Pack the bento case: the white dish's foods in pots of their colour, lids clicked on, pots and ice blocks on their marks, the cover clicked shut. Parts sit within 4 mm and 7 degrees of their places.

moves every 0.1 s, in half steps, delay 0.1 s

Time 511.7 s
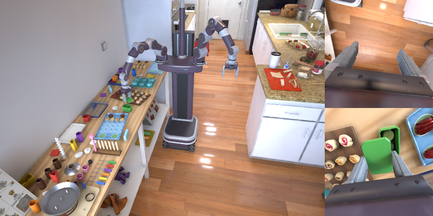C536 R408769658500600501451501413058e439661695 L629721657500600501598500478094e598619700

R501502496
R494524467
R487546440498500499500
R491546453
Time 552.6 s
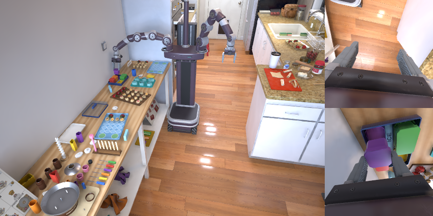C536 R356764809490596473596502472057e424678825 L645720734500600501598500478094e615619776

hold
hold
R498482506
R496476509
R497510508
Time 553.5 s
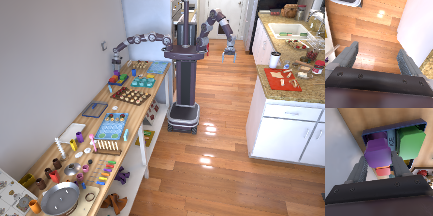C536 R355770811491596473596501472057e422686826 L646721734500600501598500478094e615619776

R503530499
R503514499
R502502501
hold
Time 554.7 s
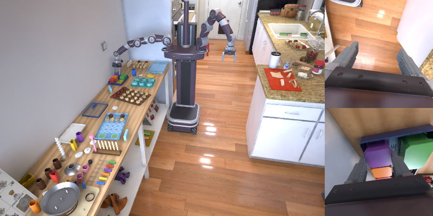C536 R355780811491596473596501472068e422693826 L646721734500600501598500478094e615619776

R500496500502500501500
R503492499
R503470499
R506444499500496500500
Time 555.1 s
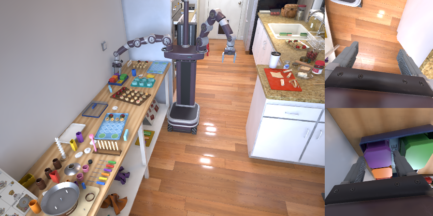C536 R355780811491596474596502472067e422693826 L645720734500600501598500478094e615619776

R534424499500476500500
R569418499501452498500
R588416499501438498500
R593418498499434497500
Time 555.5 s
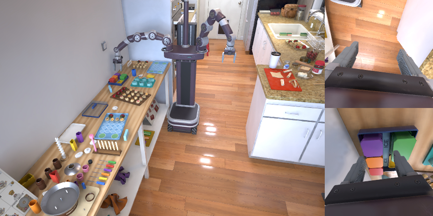C536 R361766810495596473599502488067e425675826 L645720734500600501598500478094e615619776

R600432496501434496500
R609448492501434496500
R616468490502434497500
R620488487502434497500e538440483 Le499500502
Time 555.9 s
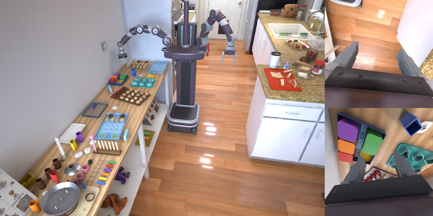C536 R379753810507596473595502530067e434655825 L645721734500600500598500478094e614619776

R614516489501434496500
R599544490501436496500
R567578495501444498500
R532598500501454498500
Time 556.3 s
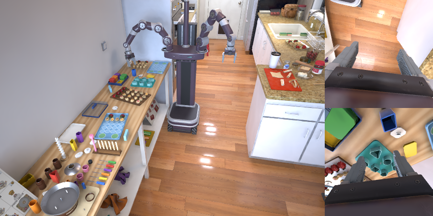C536 R406754808520596482567500575067e440647822 L646721733500600500598500478094e614619776

R511570502501474498500
R502526501
hold
R504498501500500500500
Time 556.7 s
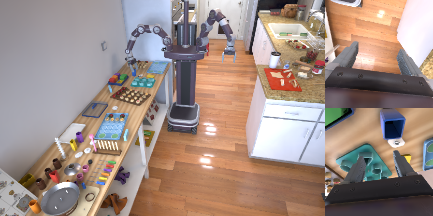C536 R409769808524596487549499587067e436656819 L645720733500600501598500478094e614619776

hold
B497507500
B492519500
B486533500
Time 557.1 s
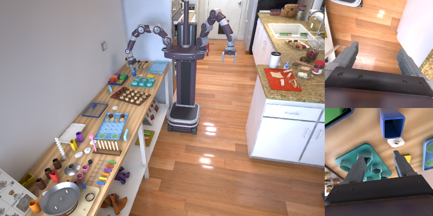C536 R410769808525596487549499587067e437656819 L646720734500600501598500478094e615619776

B481544501
B478551501
B477553501
R497500501 B478550501
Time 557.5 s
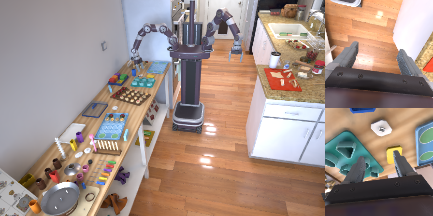C536 R430768811524596487549499587067e455656823 L666721737500600501598500478094e634619779

B482543500
B487532500
B493517500
hold
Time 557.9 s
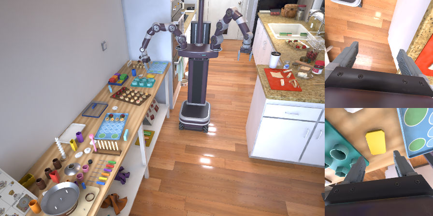C536 R450768815524596487549500587067e475656826 L686721741499600500598501478094e654619783

hold
R493504500
hold
hold
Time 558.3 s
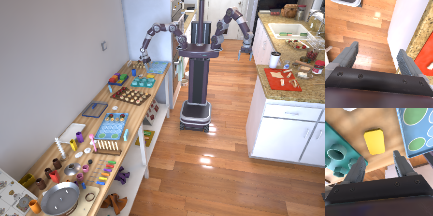C536 R450769815525596487549499587067e476656827 L685720741500600501598500478094e655619784

hold
hold
hold
hold
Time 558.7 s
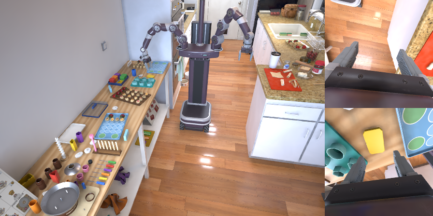C536 R451768815524596487549499587067e476656827 L687721741500600501598500478094e655619783

hold
R505536489500502500500
R507574478
R505588482499502502500
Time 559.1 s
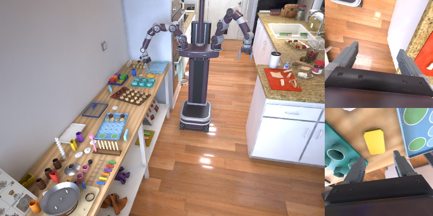C536 R451771814524596487549499587067e475658826 L686721741500600500598500478094e655619783

R501576491499502502500
R501556498
R502534501
R502516501
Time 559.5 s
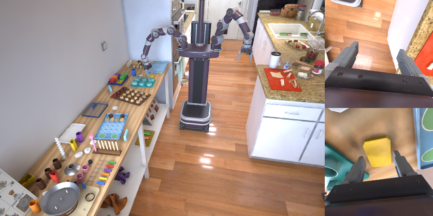C536 R451786811525596487550499587067e471671824 L686721741500600501598500478094e655619783

hold
hold
hold
R502498501500500500460
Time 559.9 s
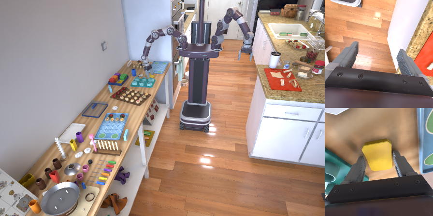C536 R451790811524596487550500587067e471673824 L686721741500600501598500478094e655619783

R502498501500500500460
R502498501500500500460
R500498500499500502490
R500480500499500502490
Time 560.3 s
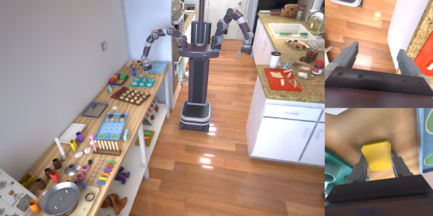C536 R451790812524596487550499587057e471673824 L686721741500600501598500478094e655619783

R502448501500500500490
R490428500500514500500
R468428500498538499500
R452436499499556497500
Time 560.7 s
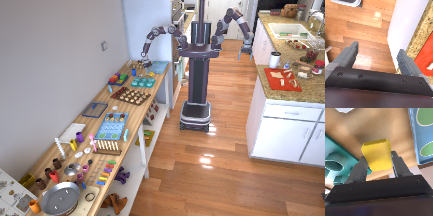C536 R450781811522596485554500584057e473666825 L686721741500600501598500478094e655619783

R444440500498560499500
R443440498500562500500
R445438499500562500500
R445436499500560500500
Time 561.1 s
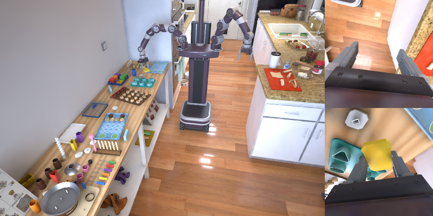C536 R437766811514596476587500549057e474658828 L686720741500600501598500478094e655619783

R444438500497560501500
R444438500499560502500
R444438500500562500500
R446440502498562499500
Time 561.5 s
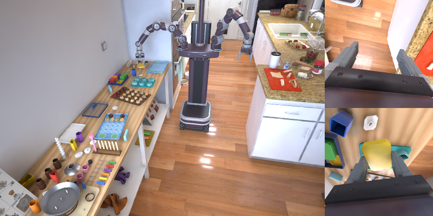C536 R425753810502596472600500506057e476652829 L686721741500600501598500478094e655619783

R446440502498560499500
R441436501499556502500
R438430502499546502500
R453444502500532500500
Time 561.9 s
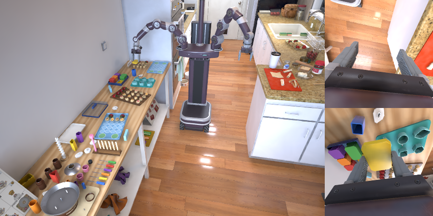C536 R414742810491596473595499468057e477648829 L686721741500600501598500478094e655619783

R477472501
hold
hold
hold
hold
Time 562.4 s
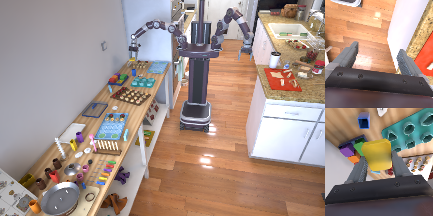C536 R407735810488596475589499455057e476648829 L686721741500600501598500478094e655619783

hold
B503500500
B508499500
B515499500
B521498500
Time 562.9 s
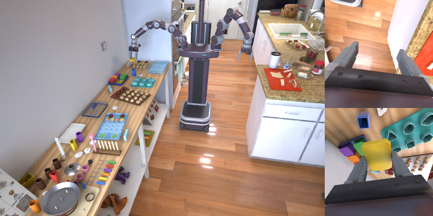C536 R407734810488596475589499455057e476648828 L686720741500600500598500478094e655619782

B527497500
B532497500
B537497500
B543496500
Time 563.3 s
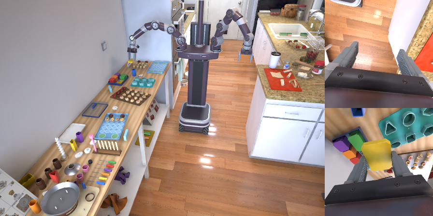C536 R404735799488596475589499455057e472648817 L682720730500600500598500478094e651619772

B548495500
B553495500
B557495500
B560495500
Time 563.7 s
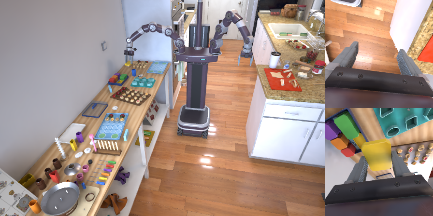C536 R398734780488596475589499455057e466648798 L676720711500600500598500478094e645619752

B563494500
B566494501
B570494501
B571494500
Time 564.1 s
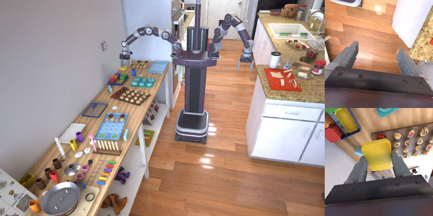C536 R389734753488596475589499455057e458648772 L668720685500600500598500478094e637619726

B573493500
B574493500
B574493500
B573493500
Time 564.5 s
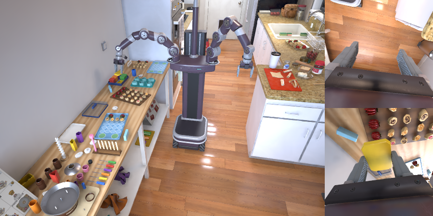C536 R381735727488596475589499455057e449648742 L660721659500600500598500478094e628619697

B573493500
B572494500
B570494500
B568494500
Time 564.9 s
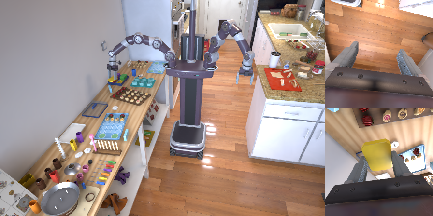C536 R371735697488596475589499455057e439648712 L650721628500600501598500478094e618619666

B566494500
B563494500
B560494500
B555495500
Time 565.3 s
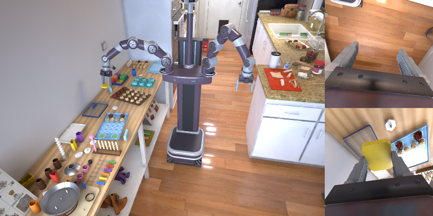C536 R362735665488596475589499455057e430648684 L641721597500600501598500478094e609619639

B551495501
B546496501
B542496500
B537497500
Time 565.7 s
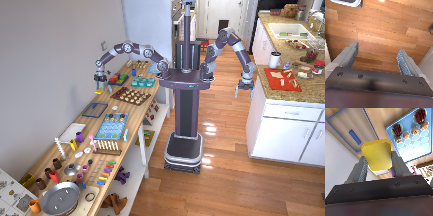C536 R355735644488596475589499455057e424648663 L634721576500600501598500479094e603619618

B531497500
B524498500
B519498500
B513499500
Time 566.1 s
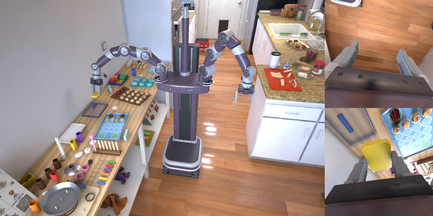C536 R351735631488596475589499455057e419648650 L630721563500600501598500479094e598619605

B507499500
B503500500
B505500500
B511499500
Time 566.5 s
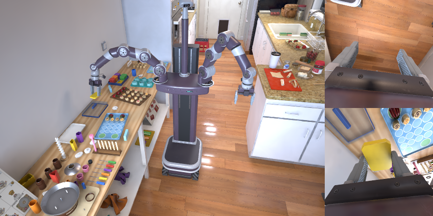C536 R349735627488596475589499455057e418648646 L629721559500600501598500479094e597619601

B518498500
B524498500
B529497500
B535496500
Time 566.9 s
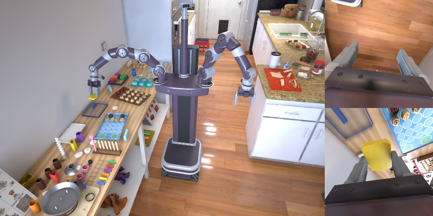C536 R348734621488596475589499455057e416648639 L627720553500600500598500479094e595619594

B541496500
B545496500
B550496500
B555495500
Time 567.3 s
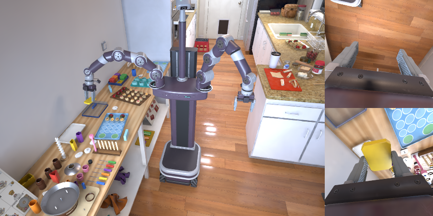C536 R343735607488596475589499455057e411648623 L622720539500600500598500479094e590619578

B558495500
B562494501
B566494501
B568493500
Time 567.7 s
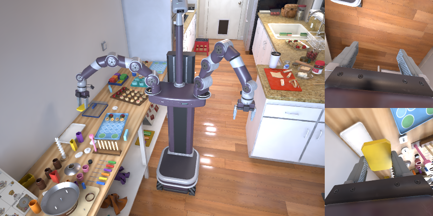C536 R335735581488596475589499455057e404648599 L614720513500600500598500479094e583619555

B569493500
B571494500
B573494500
B573493500
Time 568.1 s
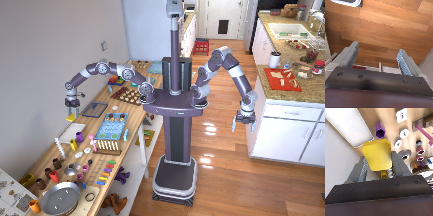C536 R326735552488596475590499455057e395648571 L605720484500600500598500479094e574619526

B574493501
B573493500
B573493500
B571494500
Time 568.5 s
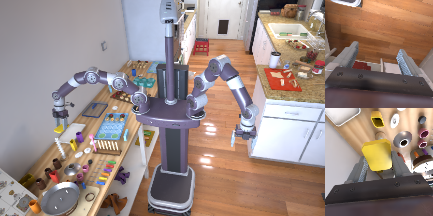C536 R318735525488596475590499456057e385648540 L597721458500600501598500479094e564619496

B568494500
B565494500
B563494501
B560495501
